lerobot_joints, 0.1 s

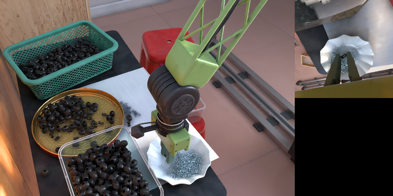R joints 4 63 87 0 30 -4, 964 -56 50, 0 0 -100, 2 -100 0, 17. Torso joints 629. Camera 1217 352 727, -31 -65 -69, -90 43 0
{"j1.pos": 3.5, "j2.pos": 62.6, "j3.pos": 87.1, "j4.pos": -0.1, "j5.pos": 30.2, "j6.pos": -4.4, "grip.pos": 16, "t1.pos": 629.4}

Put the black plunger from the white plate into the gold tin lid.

{"j1.pos": 3.5, "j2.pos": 62.3, "j3.pos": 87.1, "j4.pos": -0.1, "j5.pos": 30.7, "j6.pos": -4.4, "grip.pos": 14, "t1.pos": 629.3}
